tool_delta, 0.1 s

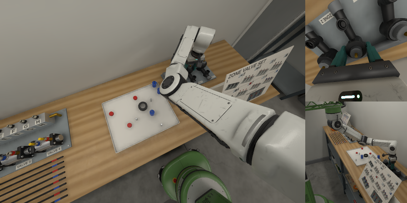R 252 564 472, 0 100 0, -99 0 -14, 58. Base. Head -28 68. Camera 629, 0 93 37, 100 0 0

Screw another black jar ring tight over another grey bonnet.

R499500500500500556494 B500500500 E500499
